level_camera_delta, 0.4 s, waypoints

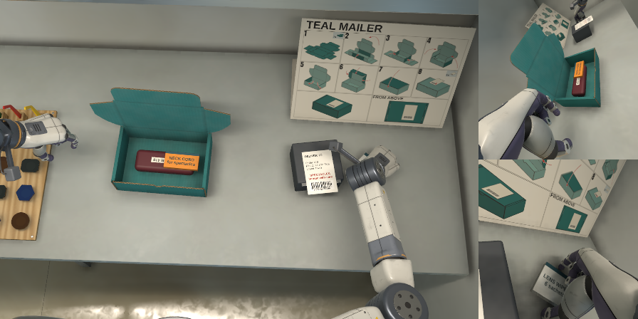R 351 1367 472, 0 100 0, 69 0 72, 50, tips 15 2 124, 15 91 126, 6 44 74, -10 40 66, -21 39 59. L -419 1198 458, 1 100 -1, -87 0 -50, 29, tips 15 -17 124, 15 -77 125, 6 -44 74, -10 -40 66, -22 -39 59. Base. Camera 2201, 0 94 34, 100 0 0

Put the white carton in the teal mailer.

R500500501500500500482t500512500i500489500m500500500r500500500l500500500 L500501500500500500501t500500500i500500500m500500499r500500500l501500499 B500500500
